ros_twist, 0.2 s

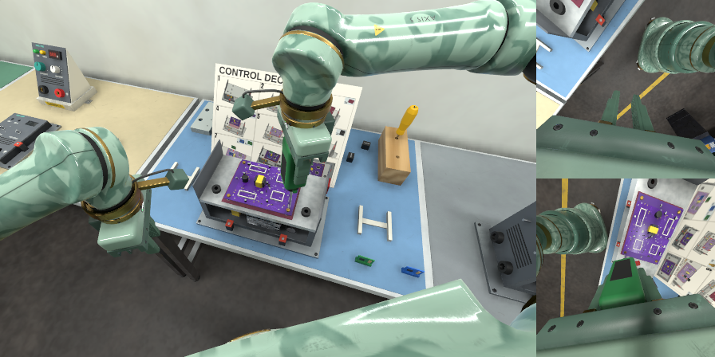R 375 -134 298, 1 0 -100, 100 -1 1, 42. L 333 143 222, -2 1 -100, -100 1 2, 22. Base. Camera 113 -18 646, 58 -14 -80, -24 -97 0

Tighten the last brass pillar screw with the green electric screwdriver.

right_twist: {linear: {x: -0.002, y: 0.004, z: -0.005}, angular: {x: 0.00, y: 0.00, z: 0.00}}
right_gripper: {position: 0.031}
left_twist: {linear: {x: 0.000, y: 0.000, z: 0.000}, angular: {x: 0.00, y: 0.00, z: 0.00}}
left_gripper: {position: 0.022}
cmd_vel: {linear: {x: 0.000, y: 0.000}, angular: {z: 0.00}}
